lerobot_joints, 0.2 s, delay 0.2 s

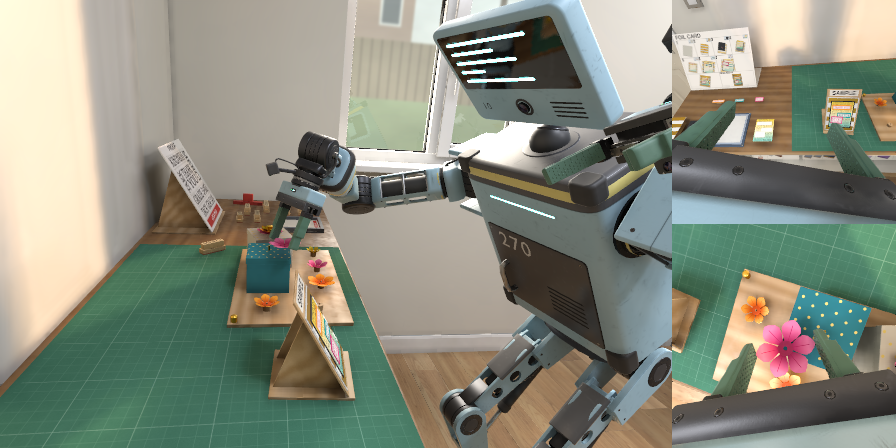R joints 98 37 -47 100 -118 100 29, 604 -209 136, 37 14 -92, 33 -94 -1, 69. L joints 54 105 28 142 -91 68 38, 405 307 387, 89 -10 -45, -25 -92 -30, 110. Torso joints 340. Base. Camera 797 608 430, -34 -89 -29, -94 33 7
{"right_j1.pos": 98.0, "right_j2.pos": 36.7, "right_j3.pos": -46.6, "right_j4.pos": 100.5, "right_j5.pos": -117.6, "right_j6.pos": 100.1, "right_j7.pos": 28.8, "right_grip.pos": 63, "left_j1.pos": 54.0, "left_j2.pos": 104.7, "left_j3.pos": 28.2, "left_j4.pos": 142.4, "left_j5.pos": -91.1, "left_j6.pos": 68.0, "left_j7.pos": 38.1, "left_grip.pos": 100, "t1.pos": 340.2, "forward.pos": 0.0, "left.pos": 0.0, "turn_left.pos": 0.0}

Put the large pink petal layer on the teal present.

{"right_j1.pos": 98.3, "right_j2.pos": 39.2, "right_j3.pos": -45.6, "right_j4.pos": 93.6, "right_j5.pos": -117.0, "right_j6.pos": 97.0, "right_j7.pos": 21.2, "right_grip.pos": 62, "left_j1.pos": 54.0, "left_j2.pos": 104.7, "left_j3.pos": 28.2, "left_j4.pos": 142.4, "left_j5.pos": -91.1, "left_j6.pos": 68.1, "left_j7.pos": 38.1, "left_grip.pos": 100, "t1.pos": 340.2, "forward.pos": 0.0, "left.pos": 0.0, "turn_left.pos": 0.0}
